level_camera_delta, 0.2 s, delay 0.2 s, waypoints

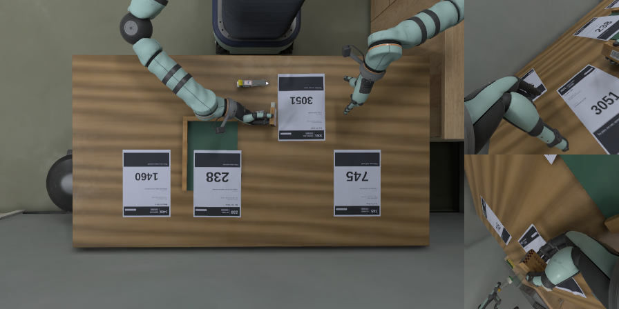R 139 1253 101, 95 -32 -2, 31 93 -19, 27, tips 13 18 104, 18 58 105, 3 58 105. L 346 1186 158, -17 98 0, 0 0 100, 59, tips 13 11 103, 13 -85 105, 5 -36 63. Base. Camera 1313, 2 100 -1, 100 -2 0

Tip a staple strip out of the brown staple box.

R500499500502499504486t500508499i500496499m500496499 L501500500500500500501t500500500i500497499m501500500 B500500500
